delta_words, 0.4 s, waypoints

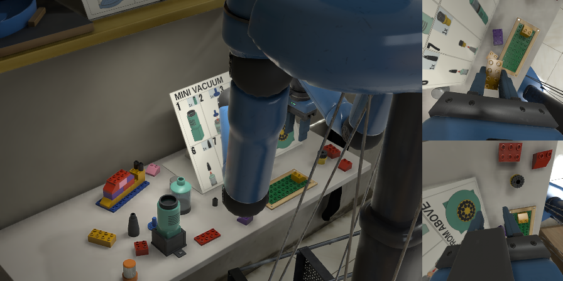R 282 1041 1678, 0 100 0, 66 0 -76, 44. L 120 1010 1490, 19 94 28, 82 0 -57, 30. Base. Camera 1132, 2 54 84, 100 -3 0

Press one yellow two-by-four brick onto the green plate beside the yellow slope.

R right 0 tipaway 0 L right 115 down 44 away 32 cw 13 close 13
